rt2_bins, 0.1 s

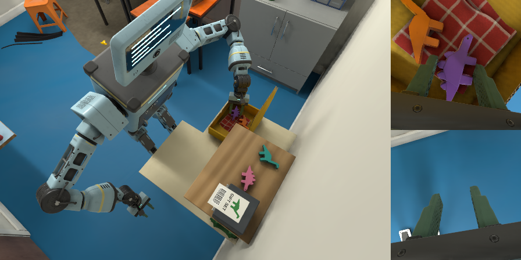R 306 -416 682, 43 0 -90, -1 -100 -1, 40. L 385 313 811, 15 -33 -93, -91 -41 0, 51. Base. Camera 639 -373 1936, -30 35 -89, 80 59 -3

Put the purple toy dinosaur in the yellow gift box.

0 128 128 128 128 128 128 163 128 127 124 128 128 128 176 128 128 128
